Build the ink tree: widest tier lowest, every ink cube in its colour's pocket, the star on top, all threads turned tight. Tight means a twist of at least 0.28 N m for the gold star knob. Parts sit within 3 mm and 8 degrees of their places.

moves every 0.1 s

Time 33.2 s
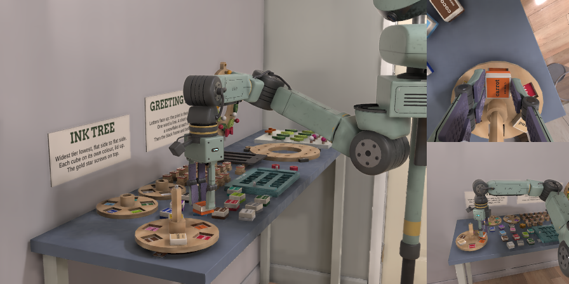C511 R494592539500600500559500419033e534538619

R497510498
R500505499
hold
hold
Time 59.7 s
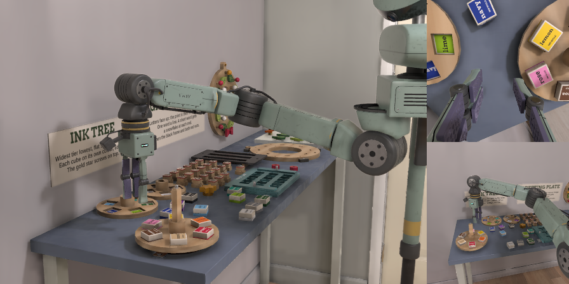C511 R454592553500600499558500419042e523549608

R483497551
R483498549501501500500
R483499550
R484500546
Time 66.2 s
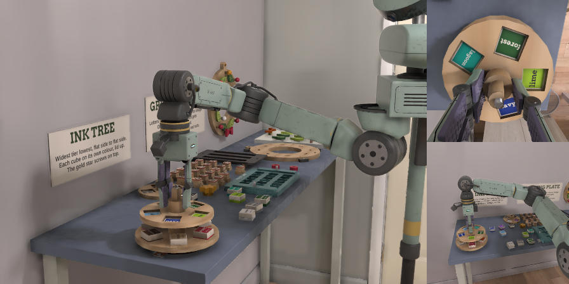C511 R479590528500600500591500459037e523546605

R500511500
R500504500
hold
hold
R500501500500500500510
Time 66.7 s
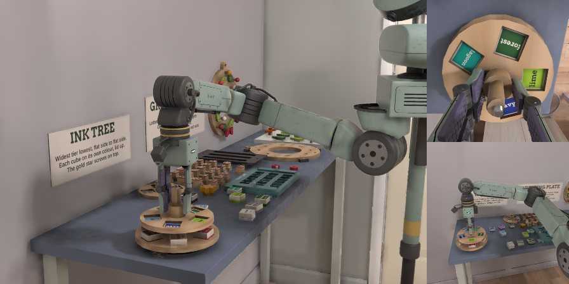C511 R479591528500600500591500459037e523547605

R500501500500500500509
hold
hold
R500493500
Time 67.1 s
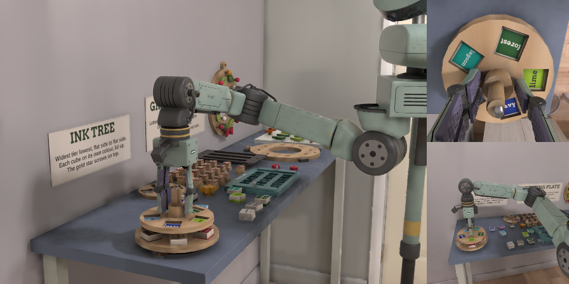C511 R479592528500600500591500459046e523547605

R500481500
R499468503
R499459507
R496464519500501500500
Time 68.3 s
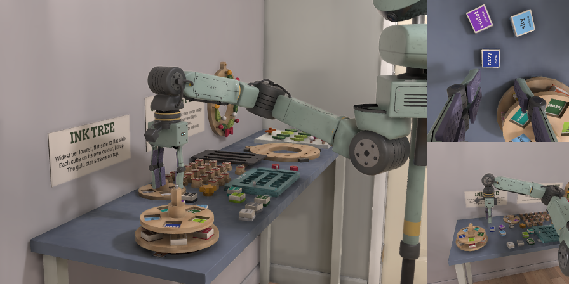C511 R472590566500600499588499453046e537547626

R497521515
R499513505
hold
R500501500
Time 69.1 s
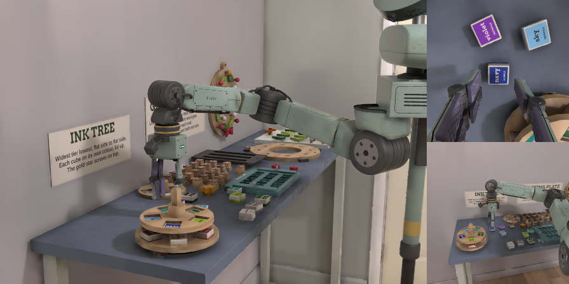C511 R471598570500600500588500453043e539550629

R501520500
R500521499
R500518500
R500511500
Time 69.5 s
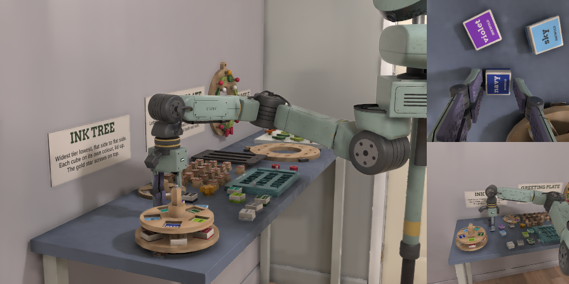C511 R471606570500600500588500453042e539554630

R500505500
hold
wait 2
R500500500500500500476
hold
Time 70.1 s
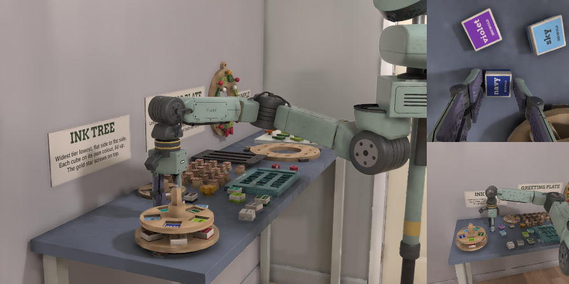C511 R471607570500600500588500453042e538555630

hold
hold
hold
hold
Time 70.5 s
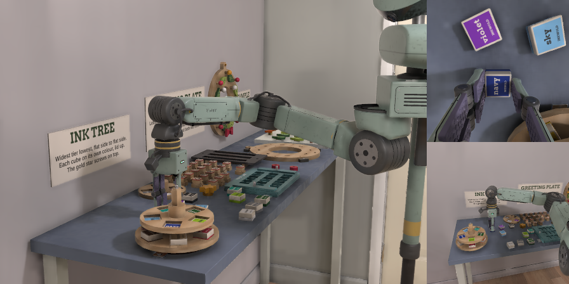C511 R471607570500600500588500453034e538555630

hold
hold
R500493500
R500482500
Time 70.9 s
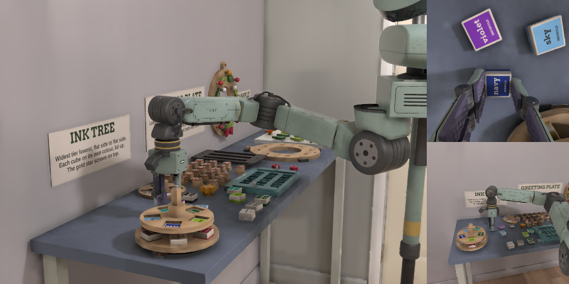C511 R471606570500600500588500453033e539554630

R501468496500499500500
R502456489500496500500
R502451479500494500500
R503452470500493500500
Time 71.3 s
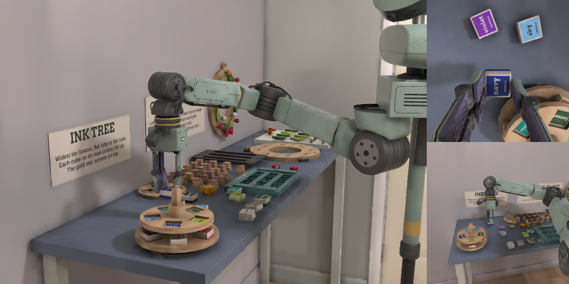C511 R472589565500600499590500457033e537546626

R504458462501492500500
R505462457500492500500
R506468454500492500500
R506472451500492500500
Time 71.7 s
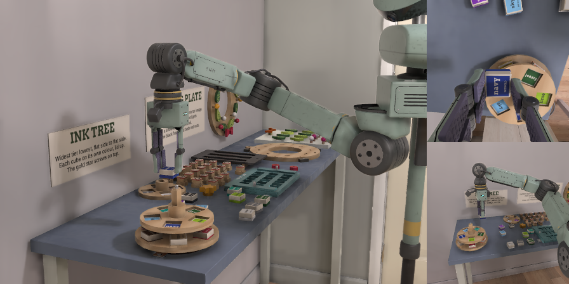C511 R474573548500600500595500468033e531537613

R506480449500492500500
R506487445500492500500
R506502446499492500500
R506518452499492500500
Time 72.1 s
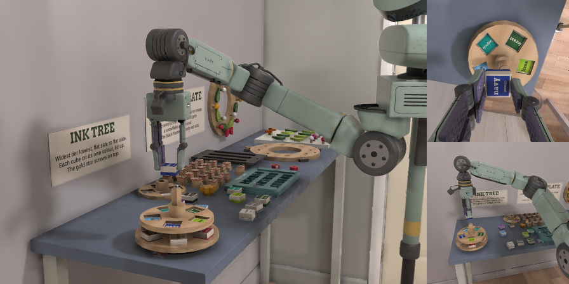C511 R476568526500600500598500479033e524533597

R504532464499493500500
R503540477500494500500
R501538490500496500500
R500526497499498500500
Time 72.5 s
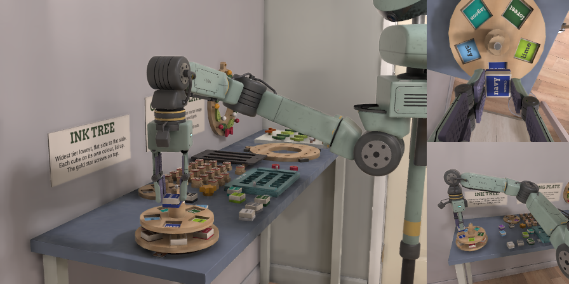C511 R478582515501600501599500488033e520540592

R500515500
hold
hold
hold
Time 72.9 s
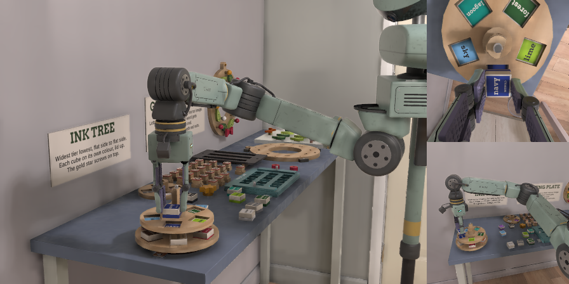C511 R478586515500600500599500488033e519542594

hold
R499506500
R499512500
R500514500
R500510500
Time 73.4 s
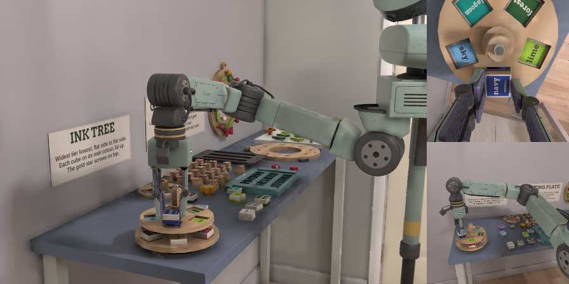C511 R478590515500600500599500488033e519543594

R500508500
R500506500
R500504500
hold
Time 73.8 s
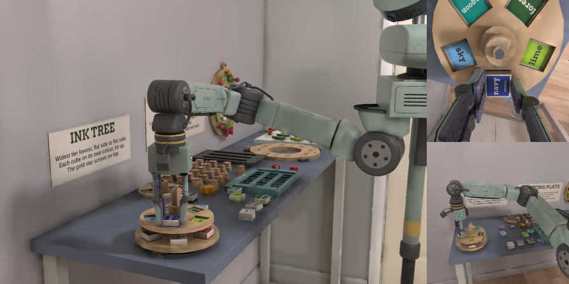C511 R478593515500600500599500488033e519545594

hold
R500500500500500500510
R500500500500500500508
hold
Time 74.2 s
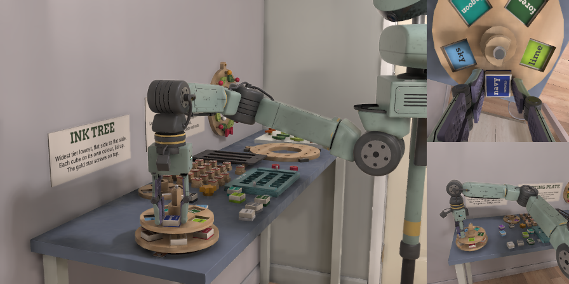C511 R478593515500600500599500488041e519545594

hold
R500493500
R500482500
R501471500
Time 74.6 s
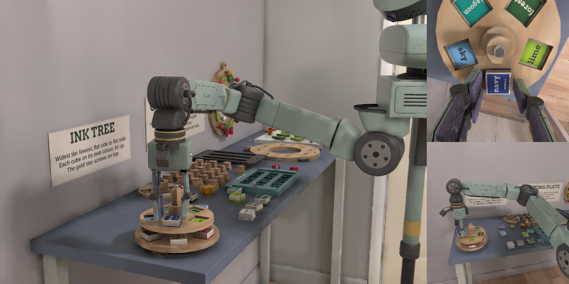C511 R478589515500600500599500488042e519543594

R502465499
R509464504
R521468514500502500500
R530477527500504500500e515491529
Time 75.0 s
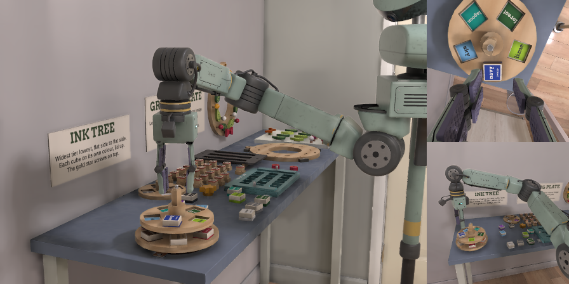C511 R482575517500600499599500487042e522536595

R533489538500505500500
R534498544500504499500
R533504547500504499500
R531507547501505499500
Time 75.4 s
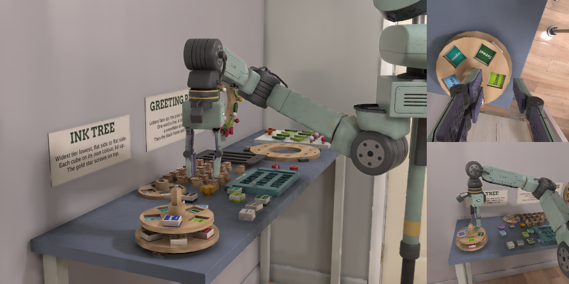C511 R496573534499600499598500481042e532536614

R530510548501505499500
R529512548500505499500
R529513549500505499500
R529515549500504499500e550503540
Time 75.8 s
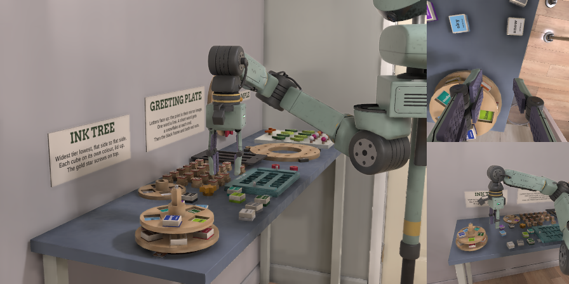C511 R508577554499600500597501474042e547541632

R528516548500504499500e554501536
R528516549501505499500e554507533
R526516547500505499500e558505528
R527519549500505499500e562507524
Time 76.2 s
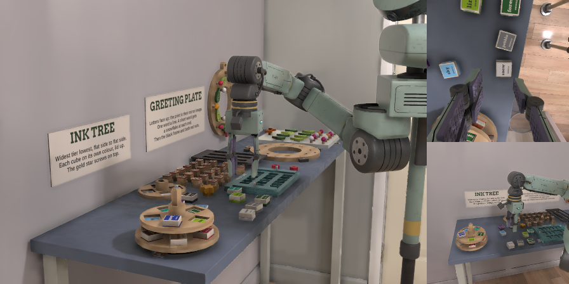C511 R520584574500600499595500468042e571542647

R526519547501504500500e560513520
R525520545501504500500e560510514
R521519540501504500500e555505508
R516517529
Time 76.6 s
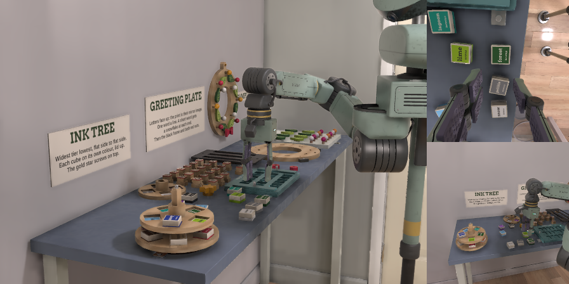C511 R530592593499600500592501462042e596546653

R509515517500501499500
R504511508
hold
hold
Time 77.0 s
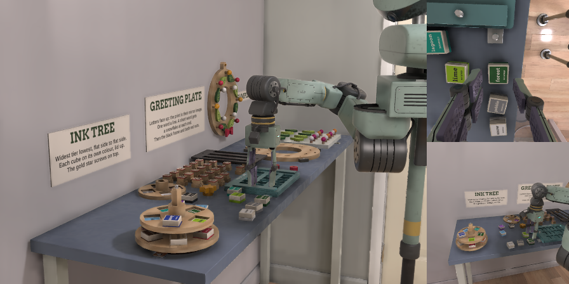C511 R533596597500600500592500461042e602550654

hold
R500507499
R500515499
R501520499
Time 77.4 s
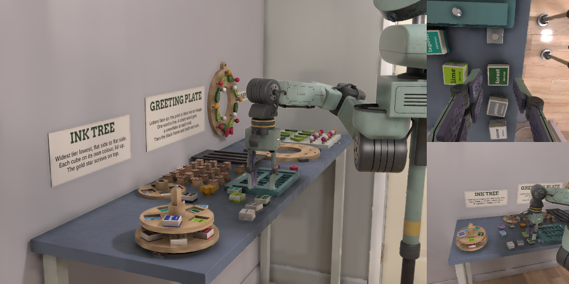C511 R533599597500600500592500461042e601551654

R501521500
R500517500
R500512500
R500506500
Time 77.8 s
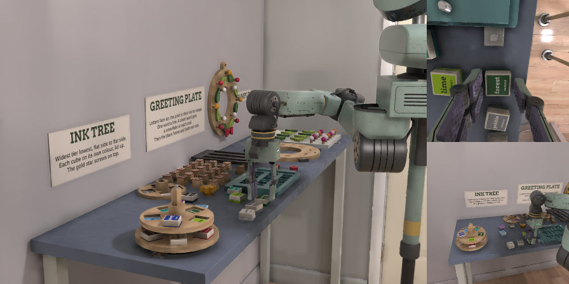C511 R533606597500600500592500461042e602554655

hold
hold
R500500500500500500476
hold
hold
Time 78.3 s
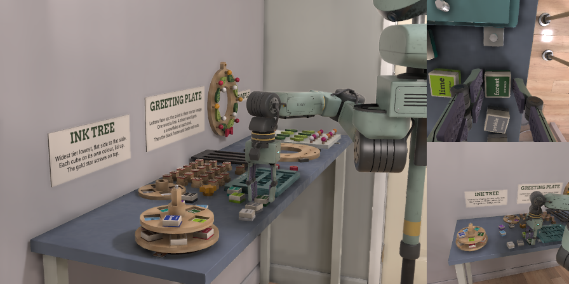C511 R533607597500600500592500461038e602555655

hold
hold
hold
hold
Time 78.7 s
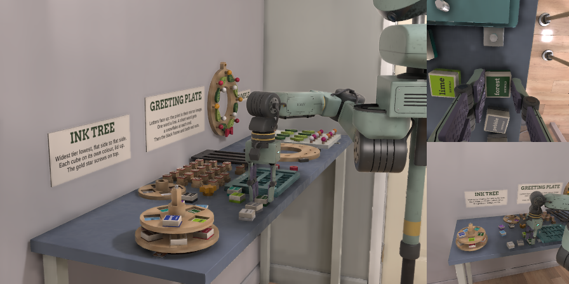C511 R533607597500600500592500461034e602555655

hold
R500498500
R500489500
R499479498500501500500
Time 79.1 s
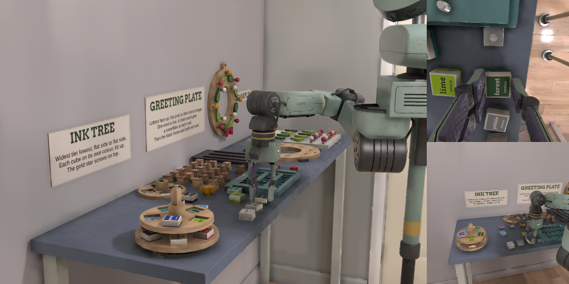C511 R533605597500600500592500461033e602554655

R492472490500502500500
R485471480500503500500
R477475470500505500500
R471480462500507500500
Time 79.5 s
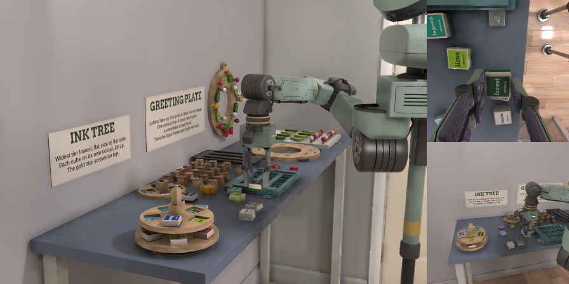C511 R527594590500600500590500457033e591545652

R468483457500508500500
R467485455500508501500
R467488455499508501500e443494477
R466489455499508501500e443498474
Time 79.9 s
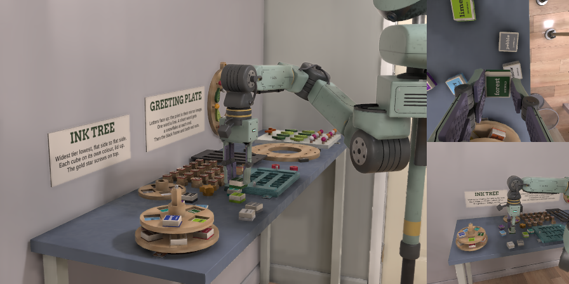C511 R514587571500600501585500447033e568535643

R466491456500507500500
R466491455500507501500e451495466
R467493455500507501500e452505466
R467496457499508501500e458503464
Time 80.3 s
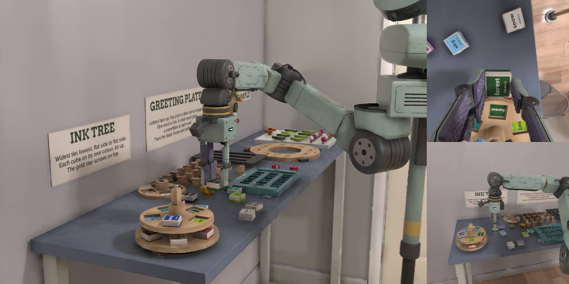C511 R499584553500600501579500438033e546535629

R469498459500507501500
R474501465500505501500
R484507479
R493511492499501501500
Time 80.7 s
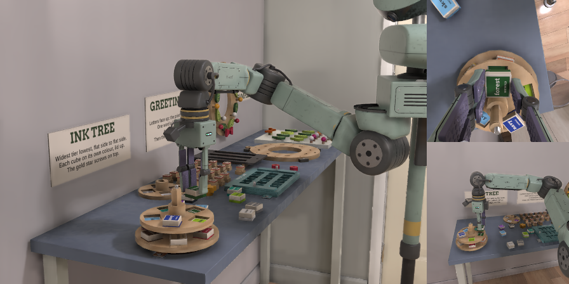C511 R489584538500600501574500433033e534534615

R498508499
hold
hold
R500507500
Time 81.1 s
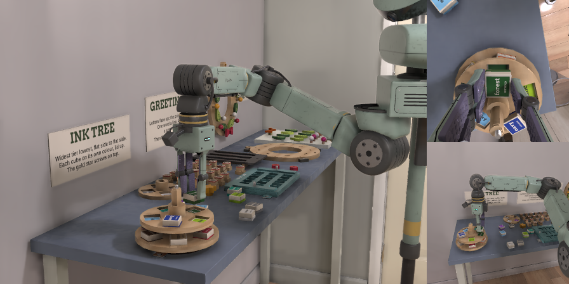C511 R488586538500600500573500432033e534535616

R500513501
R500514501
R500510501
R500508500
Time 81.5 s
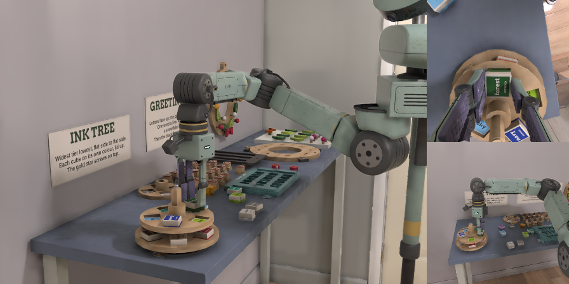C511 R488591538500600500573500432033e533537617

R500507500
hold
R500501500
hold
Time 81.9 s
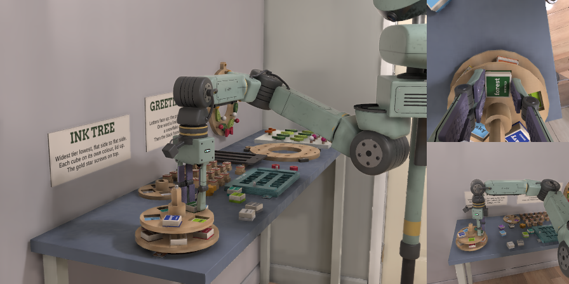C511 R488593538500600500573500432033e533538617

hold
R500501500500500500510
R500501500500500500508
hold
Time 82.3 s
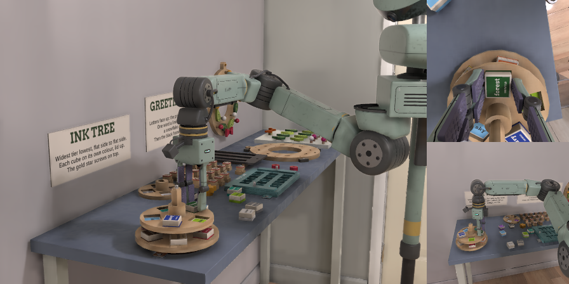C511 R488593538500600500573500432040e533538617

hold
R500498500
R500490501
R501483504
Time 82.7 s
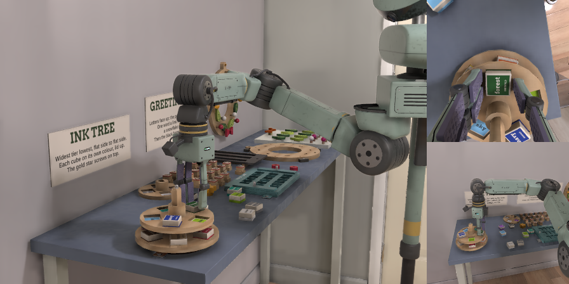C511 R488590539500600500574500432042e533537617

R506484517500498500500
R510491533500496500500
R514497545500494500500
R516500550500493500500
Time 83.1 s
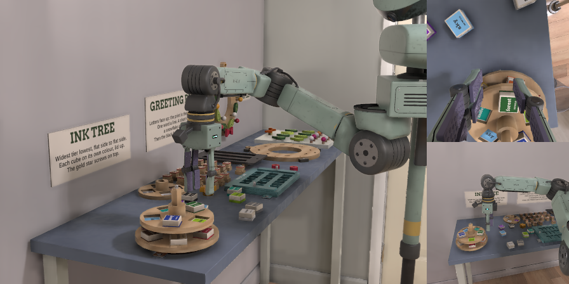C511 R493587553499600500578500437042e542537626

R516501550500493500500
R516502551501493499500
R516503551501493499500
R516504551500493499500
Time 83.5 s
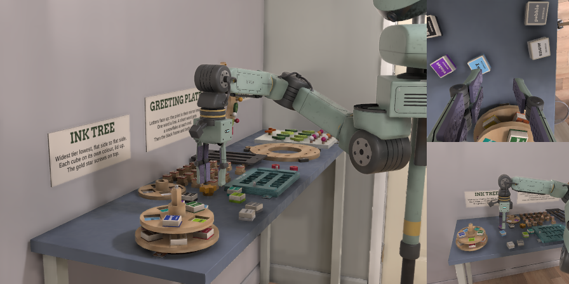C511 R500588574499600500584500445042e557541640

R516504551500493500500
R516504551501493500500
R517505550501493499500e545501517
R516506549501493499500e544498513
